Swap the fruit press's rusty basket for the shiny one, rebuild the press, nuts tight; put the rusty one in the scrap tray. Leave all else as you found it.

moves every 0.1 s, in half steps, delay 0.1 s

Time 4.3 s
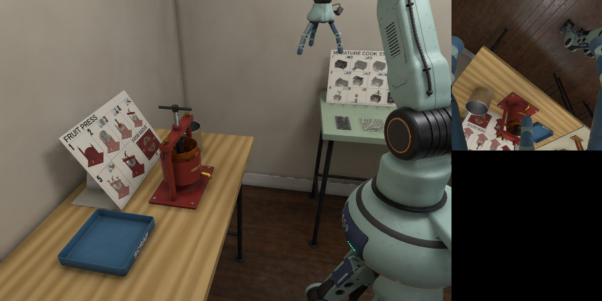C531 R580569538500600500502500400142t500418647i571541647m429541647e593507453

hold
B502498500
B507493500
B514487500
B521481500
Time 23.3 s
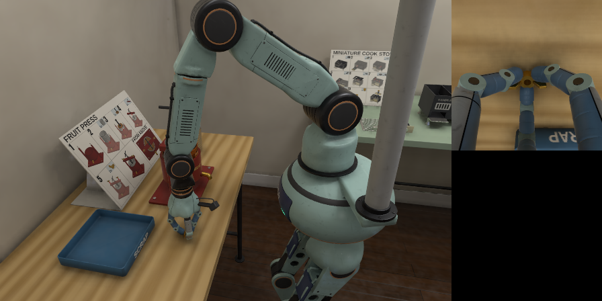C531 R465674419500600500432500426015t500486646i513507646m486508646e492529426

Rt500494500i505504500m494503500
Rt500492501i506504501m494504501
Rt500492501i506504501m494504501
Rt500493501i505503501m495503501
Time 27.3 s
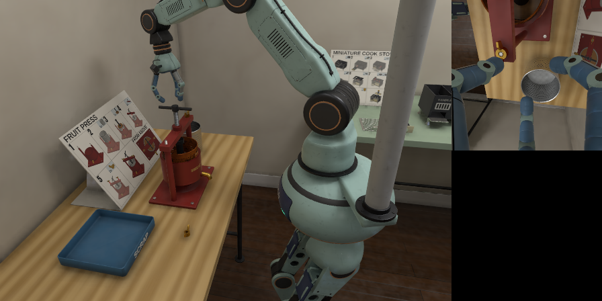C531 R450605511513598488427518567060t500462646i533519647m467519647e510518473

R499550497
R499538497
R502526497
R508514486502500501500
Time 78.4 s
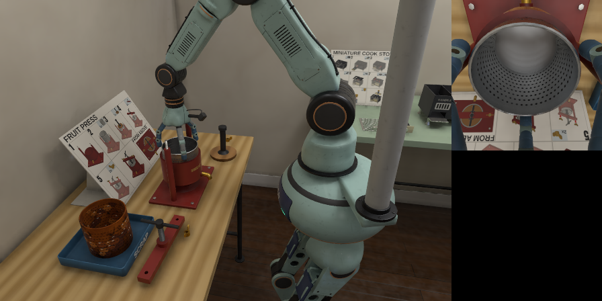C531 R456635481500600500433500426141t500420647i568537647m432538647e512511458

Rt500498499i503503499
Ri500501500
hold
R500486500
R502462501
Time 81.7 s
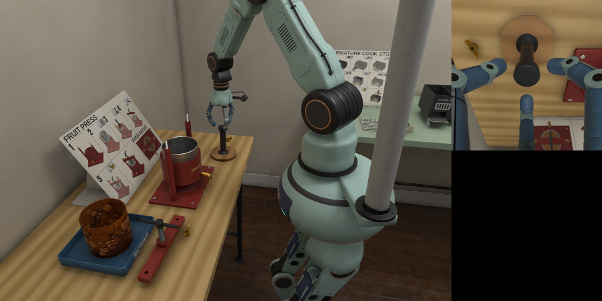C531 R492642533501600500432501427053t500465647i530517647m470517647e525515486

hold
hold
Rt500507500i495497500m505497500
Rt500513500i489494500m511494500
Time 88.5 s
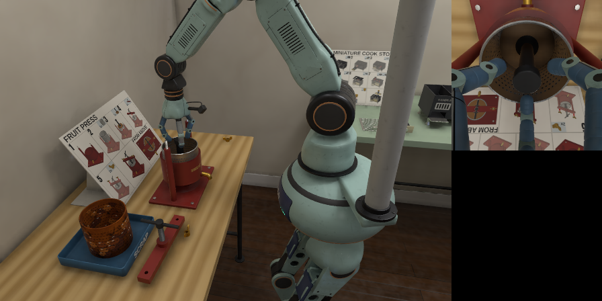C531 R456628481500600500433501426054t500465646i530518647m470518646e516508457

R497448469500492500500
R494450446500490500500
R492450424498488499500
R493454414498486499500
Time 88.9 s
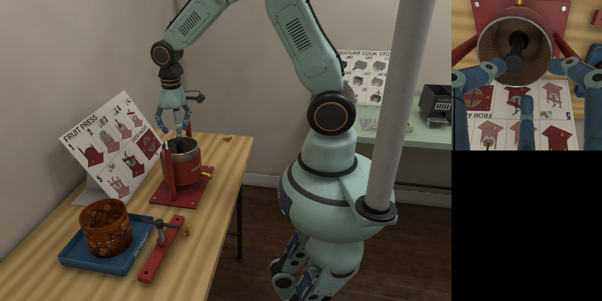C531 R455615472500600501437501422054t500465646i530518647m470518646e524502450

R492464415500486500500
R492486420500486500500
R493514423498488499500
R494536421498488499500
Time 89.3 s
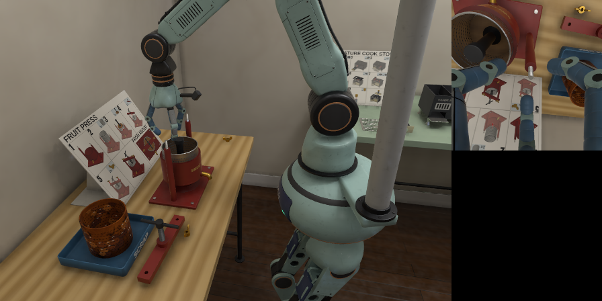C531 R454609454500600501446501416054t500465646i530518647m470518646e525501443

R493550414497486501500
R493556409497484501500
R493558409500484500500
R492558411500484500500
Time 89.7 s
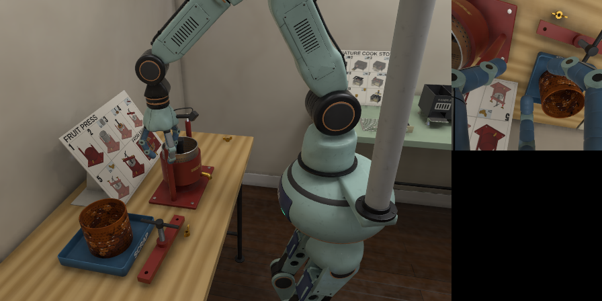C531 R452621435500600501455501410054t500465646i530518647m470518646e518505437

R492558411497484501500
R492556411497486501500
R493554414497486501500
R495548426499488502500
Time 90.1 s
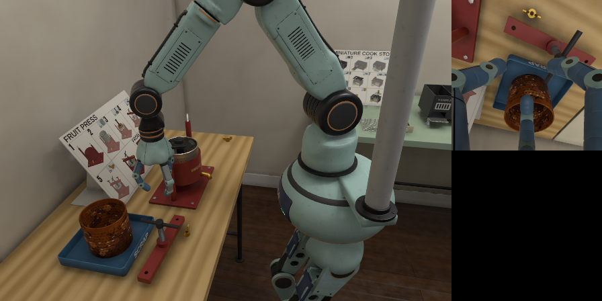C531 R451633415501600501466501406054t500465646i530518647m470518646e510511427

R496536445499490502500
R497522469
R498508487498498499500
hold
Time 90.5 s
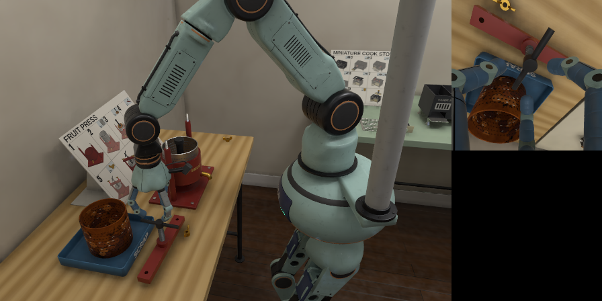C531 R450640405500600501472501404054t500465646i530518647m470518646e507515423

hold
hold
R504522500500498500500
R507546499
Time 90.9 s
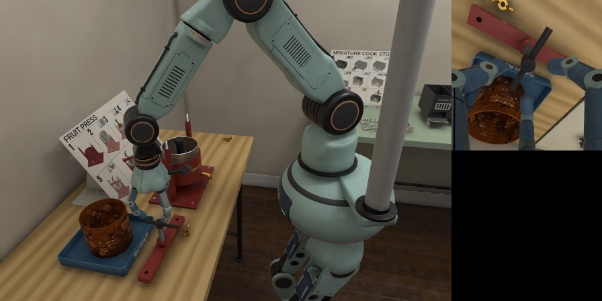C531 R450640404500600500472500404054t500465646i530518647m470518646e505516423

R504568497
R501584498
R500582500
R499566502
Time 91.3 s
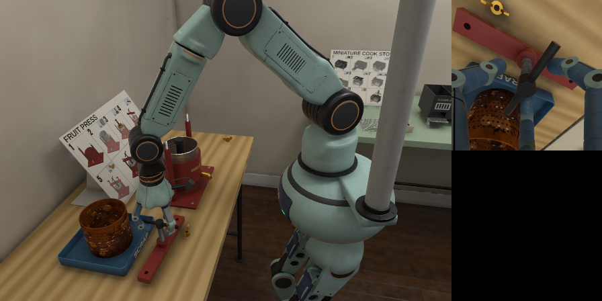C531 R451656404501600500473501404054t500465646i530518647m470518646e497525420

R502548501
R502534501
R500516500
hold
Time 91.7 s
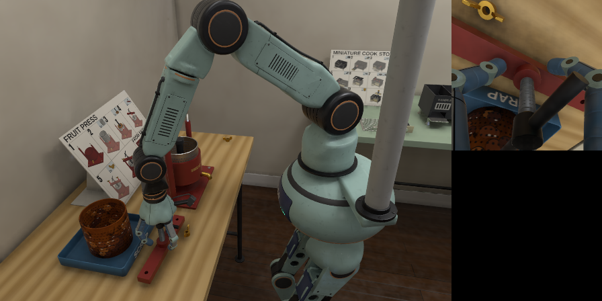C531 R451666404501600500473500404054t500465646i530518647m470518646e493530419

hold
Rt500505501i495497500m504497501
Rt500511501i489494500m510494501
Rt500512500i489494500m510494500
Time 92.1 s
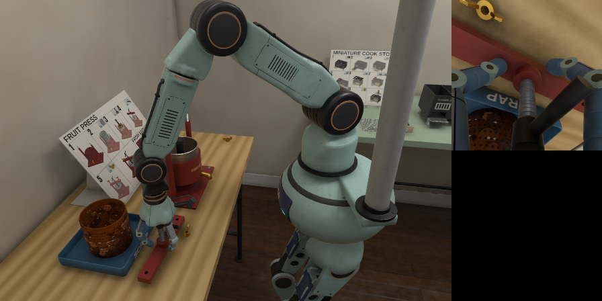C531 R450666404500600500473500404049t500467647i528516647m471517647e493530419

Rt500509500i493496500m508495500
Rt500510496i489493495m512493495
Rt500519490i476486485m525486485
Rt500528483i465480473m536479472
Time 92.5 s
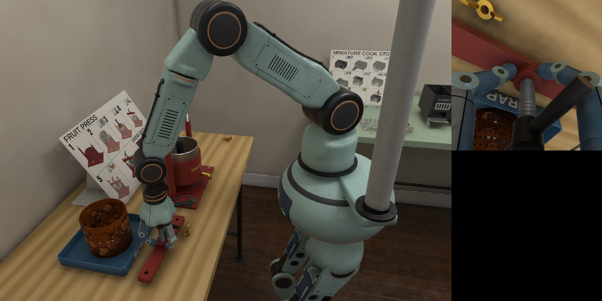C531 R450666404500600500473500404029t500479646i519511646m479511647e493530419

Rt500526485i466481474m536480473
R502496501t500520489i473485482m531484479
R503474504500498500500
R502446508t500523487i470484478m534482475
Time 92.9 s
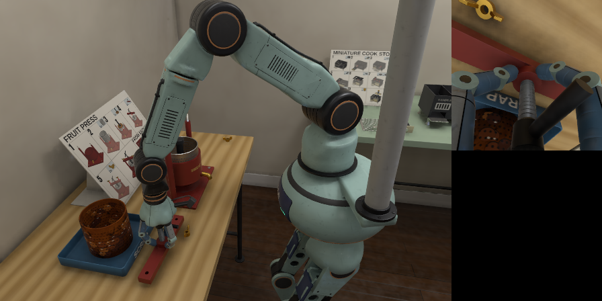C531 R451666404500600500473500404027t500480645i518510645m479511647e493530419

R499414518t500526485i466482475m536480473
R501390528t500527484i465481473m537479471
R501386535
R502390538500498500500
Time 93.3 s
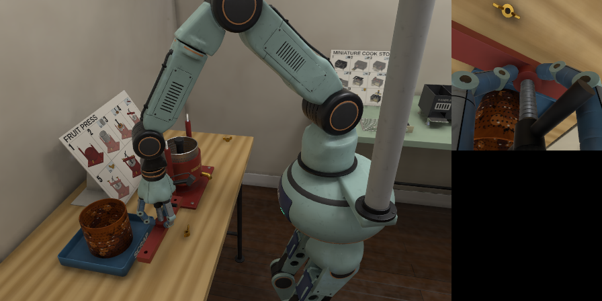C531 R451648409500600500474500404026t500480645i518510645m480511646e501520423

R502394538
R502392538500498500500
R502392538i464482472
R503394536
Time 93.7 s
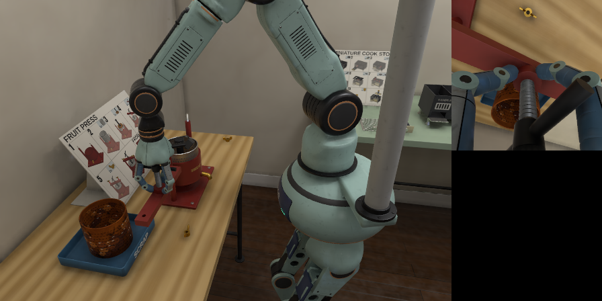C531 R452623419500600500475500403026t500480645i518510645m480511646e517506432

R502400538500498500500
R501408539
R502428545
R505452553
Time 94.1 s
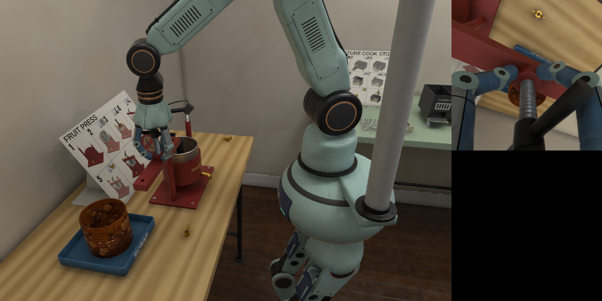C531 R452605427500600499476499403026t500480645i518510645m480511646e527500436

R505468574503498499500
R506476592
R509482603
R510486604500500500500
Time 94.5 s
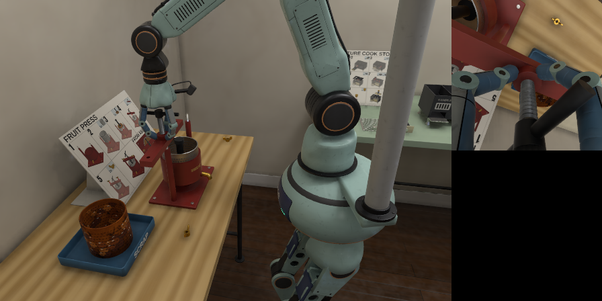C531 R453601444500600500477500403026t500481645i518510645m480511646e530499440

R509492603500498500500
R508498605
R508506601
R507510593t500526484i464482472m537480470
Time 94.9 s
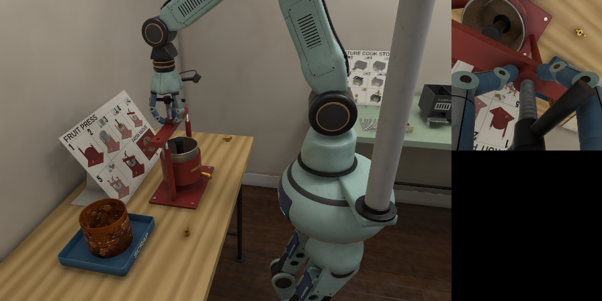C531 R455602467500600499478499403026t500481645i518510645m480511646e530499447

R507508573502498501500
R505502549
R502498524
hold
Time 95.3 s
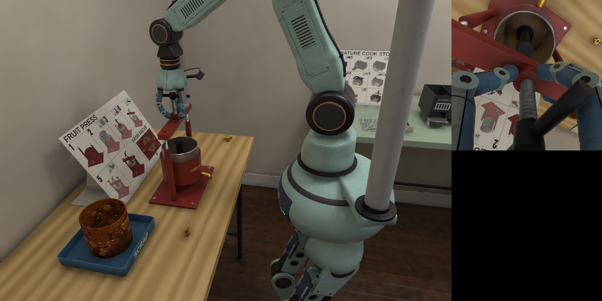C531 R456605481500600499479499402026t500481645i518510645m480511646e527501453

hold
hold
hold
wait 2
R503490499
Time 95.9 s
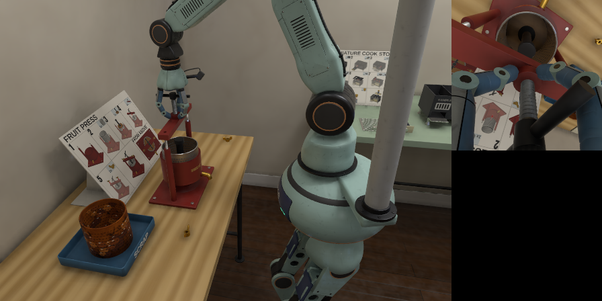C531 R456605481500600500479500402026t500481645i518510645m480511646e527501453

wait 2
R501492498
hold
R503494499
R502500501499502502500
R502502501500504504500
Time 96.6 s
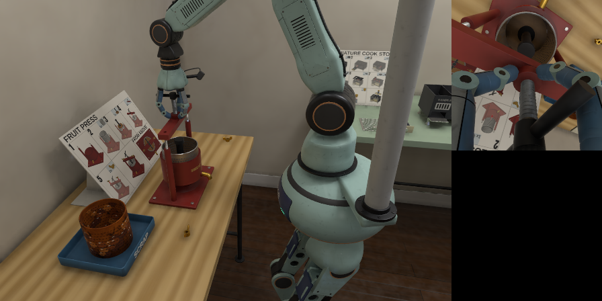C531 R457605481500600500478500402026t500481645i518510645m480511646e527501453

R502502501500504504500t500525485i464483472m538480469
R502498501
R502496501
hold
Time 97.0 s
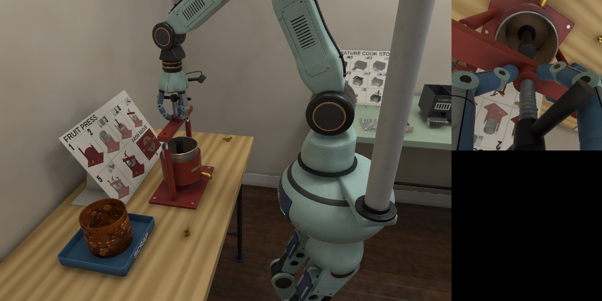C531 R457607481498600499476499403026t500481645i518511645m480511646e527501453

hold
hold
R501496498
R501502498499500502500
R503506499
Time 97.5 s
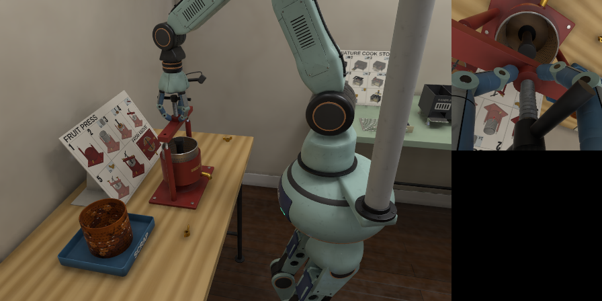C531 R457607481498600500476499403026t500481645i518511645m480511646e527501453

R502504501
R500500500
hold
hold
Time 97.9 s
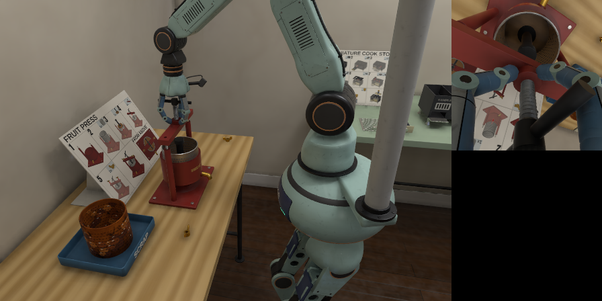C531 R457610481497600499476499403026t500481645i518511645m480511646e526502454

hold
R503504499
R503516499
R500518500
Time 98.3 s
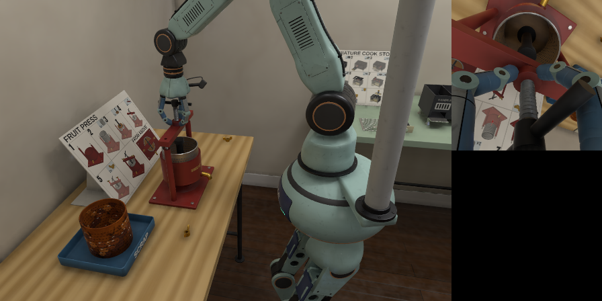C531 R457613481497600499476498403026t500481645i518510645m480511646e525502454

R500512500
R503504499
R503496499
hold
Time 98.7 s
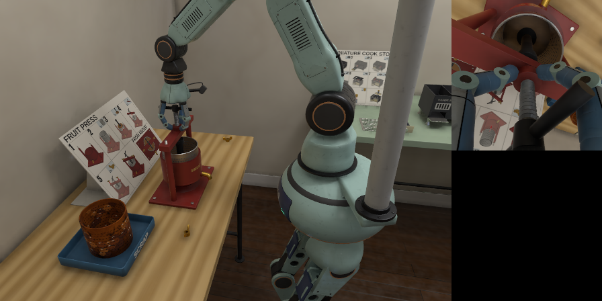C531 R457616481497600499476498403026t500481645i518511645m480511646e523503455

hold
R500500500t500519490i471486481m531484478
Rt500507497i489495495m512494495
Rt500499500i501500500m499500500
Rt500497500i503502500m498501500
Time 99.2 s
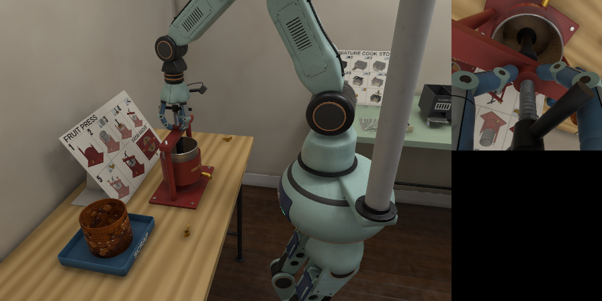C531 R457616481497600499476498403028t500480645i519511646m479512646e523503455

Rt500495500i504502500m496502500
Rt500487500i511506500m491506499
Rt500488501i510506501
Rt500492501i507504501m494504500
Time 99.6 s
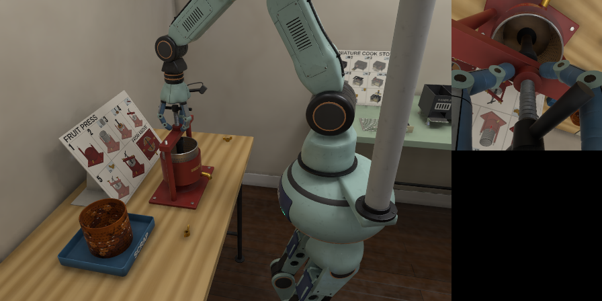C531 R457616481497600499476498403039t500473645i524513646m475514646e523503455

Rm498501501
hold
R500496500t500498501
R500476500
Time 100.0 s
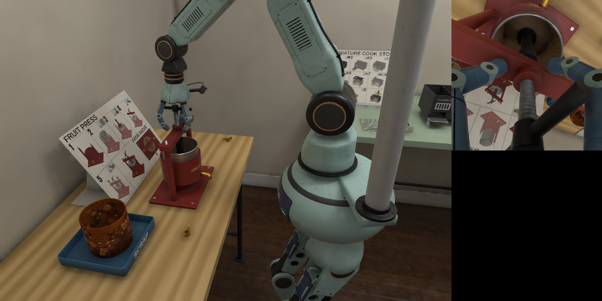C531 R457615481497600499476499403054t500466646i530517647m469518647e523503455

R500450500
R501422498
R500408500
R500416496499498497500t500501500
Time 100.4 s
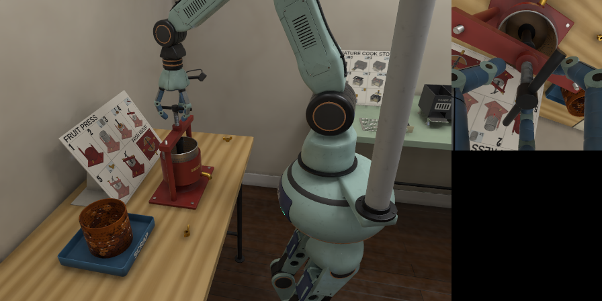C531 R457600481497600499476499403055t500464647i530517647m469518647e530500452

R501434489499496497500t500506500i495497500m506497500
R502458471500494500500t500505500i497498500m503498500
R506478453500492500500t500509497i488493496m513493496
R509498434500488500500t500505500i496498500m505497500
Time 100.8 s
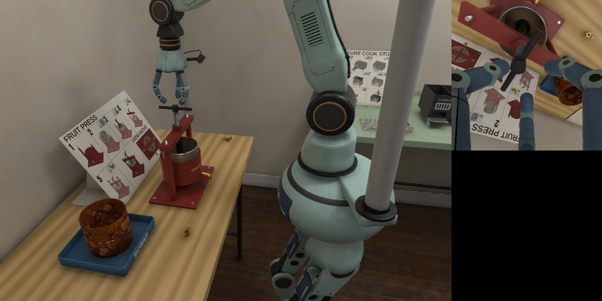C531 R457590477497600499480499402046t500469647i527515647m473516647e534498449

R509512423500486500500t500504500i497498500m504498500
R509534423501486498500t500502501i499500501m501499501
R510554425499486497500t500502499i496498499m504498499
R510568425498484499500t500515494i481489491m519489490
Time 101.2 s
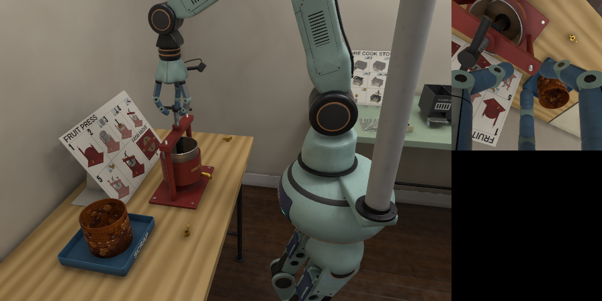C531 R460595460498600500490500401034t500475646i522513646m479512646e537496445

R509572427500482500500t500502501i499499501m501500501
R510574428500482500500t500508498i490494496m510494496
R509576430498484499500t500494503i508505504m491505504
R508580433497484501500i506504503m493504503
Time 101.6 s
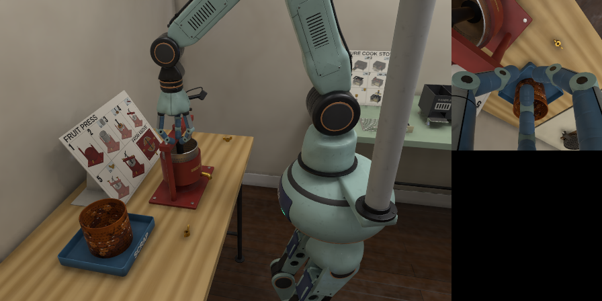C531 R462611444499600500503500400014t500483644i512507643m489507643e533498441

R509584439500484500500
R509588448500484500500
R506594453499482502500
R505596459500482500500
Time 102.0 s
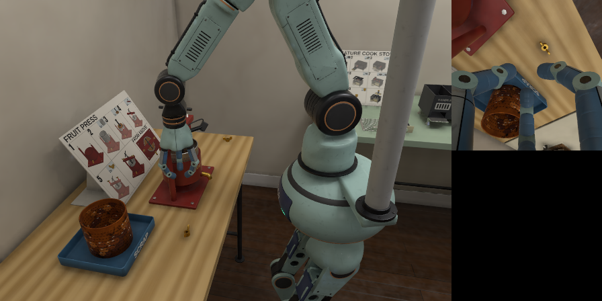C531 R463633430499600500517500402029t500477646i519511647m480511647e519505436

R506598460500484500500
R505594462499484502500
R506586464497484501500
R505568471498488499500
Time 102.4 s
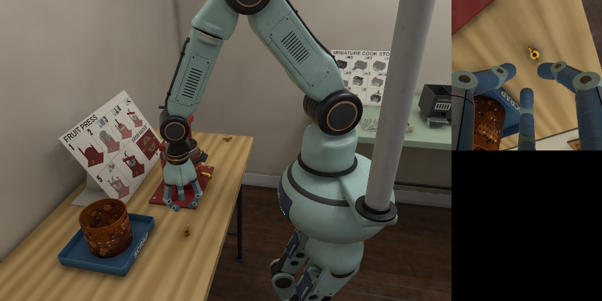C531 R464654421500600500530500405029t500477646i520512647m480512647e505515430

R503548479500492500500
R501524489
hold
hold
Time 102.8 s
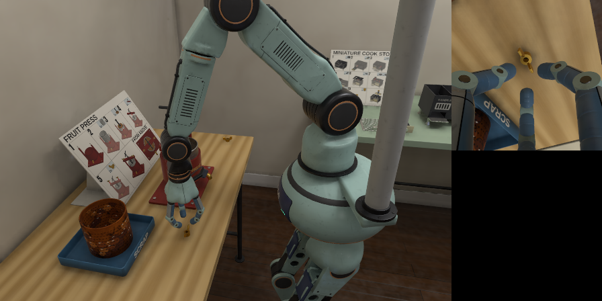C531 R465661419500600500533500406029t500477646i520512647m480512647e500520427

hold
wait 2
R499500502
hold
hold
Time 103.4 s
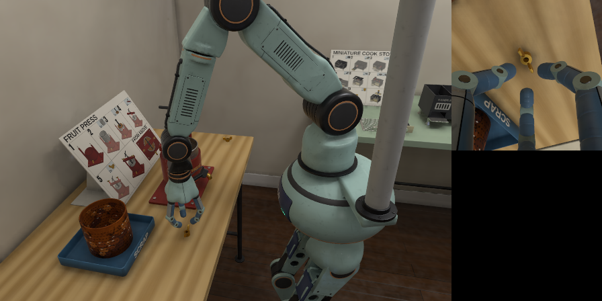C531 R465660419500600500533500406029t500477646i520512647m480512647e500520427

hold
R500518500500502500500
R501538503500504500500
R501548503500504500500
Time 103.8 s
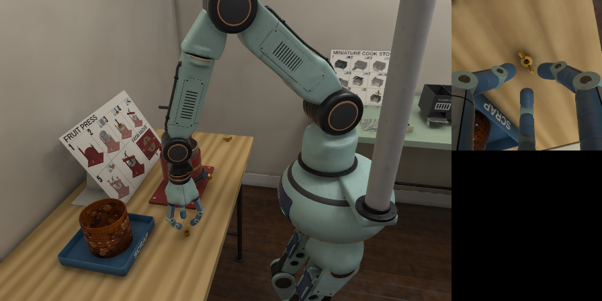C531 R465663419500600500532500405029t500477646i520512647m480512647e499521427

R502548501
R502538501
R502526501
R502514501
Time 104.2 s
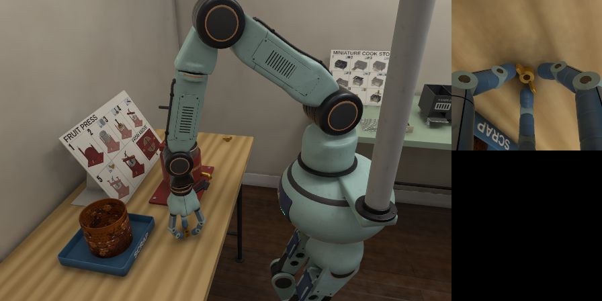C531 R465673419500600500531500405029t500477646i520512647m480512647e492529426

R500504500
hold
Rt500504500i496497500m505497500
hold
Rt500504500i495497500
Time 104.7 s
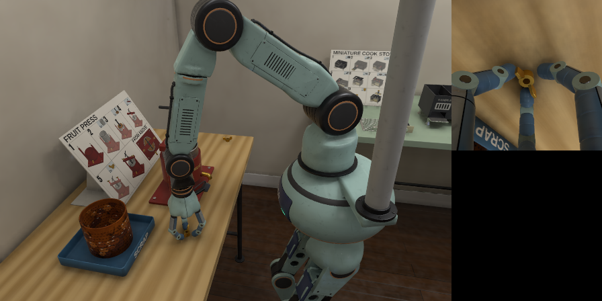C531 R465673419500600500531500405026t500479646i518511647m482511647e492529426

Rt500505500i495497500m504497500
Rt500501500i499499499m501499499
Rt500503498i495497497m506497497
Rt500506497i491495495m509495495
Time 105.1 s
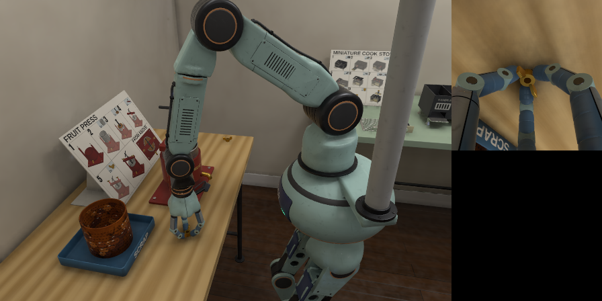C531 R465674419500600500531500405018t500483646i515508647m486508647e492529426

Rt500508496i489494494m511494494
R499488502500502500500t500506497m510495495
R498466503
R495442509500504500500i490495495
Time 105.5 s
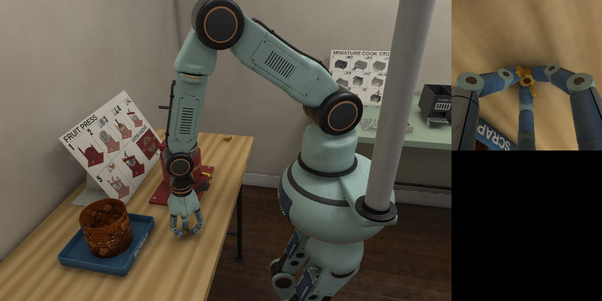C531 R465672419500600500530500405013t500485645i514507646m488506645e493529426

R493422517500506500500m509496496
R491412525500506500500
R489406528500506500500
R488408530501506498500
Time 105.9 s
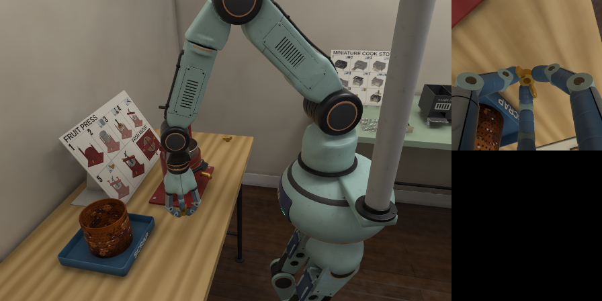C531 R463654424499600500526500403013t500485645i514507646m488506645e503517430

R488408530501506498500
R487408532500506500500
R487406532500506500500
R486408533501506498500
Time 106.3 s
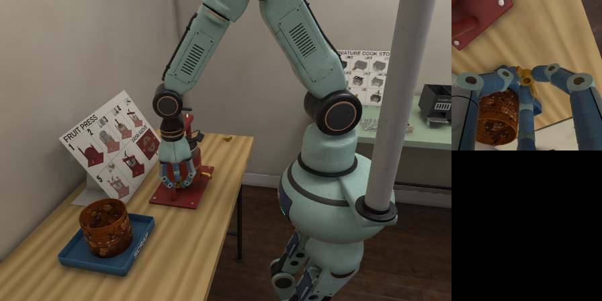C531 R461633431499600500522500402013t500485645i514507646m488506645e516506435

R483414539501506498500
R480422548500506500500
R477432558500506500500
R474446563501506498500
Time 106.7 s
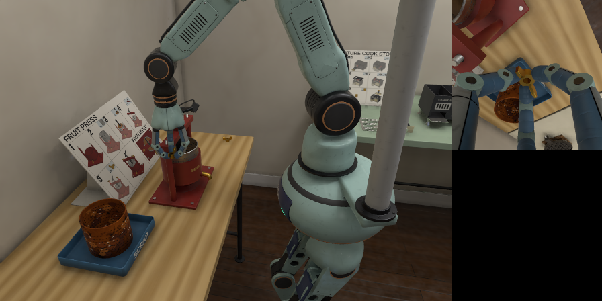C531 R457615440499600500517500401013t500485645i514507646m488506645e526501439

R475464566501504498500
R476482560500504500500
R480494548
R487498532503502499500
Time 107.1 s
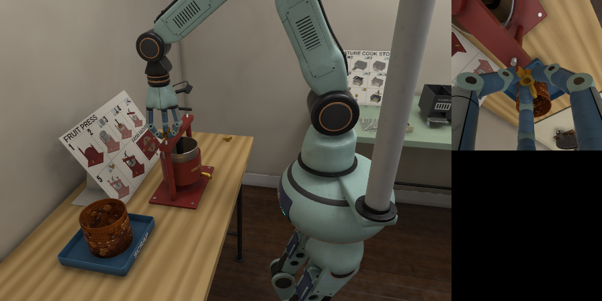C531 R452608454500600499513499401013t500485645i514507646m488506645e526501444

R495500513
hold
Rt500505498i490494495m510497495
hold
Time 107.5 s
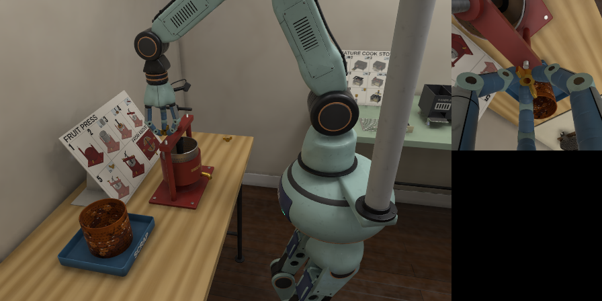C531 R451607457500600500513500401013t500485645i514507646m488506645e524502445

R500508500
R497524501
R497528501
R500518500
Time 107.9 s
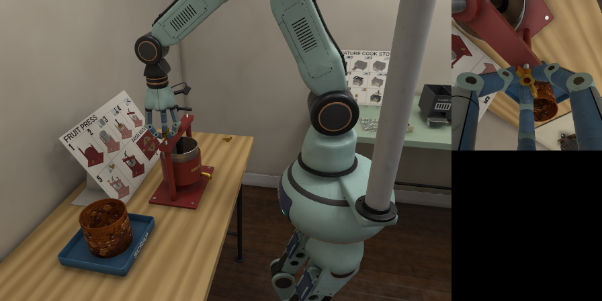C531 R450611457500600500513500401013t500485645i514507646m488506645e522503445

R500512500
R500510500
R500508500
hold
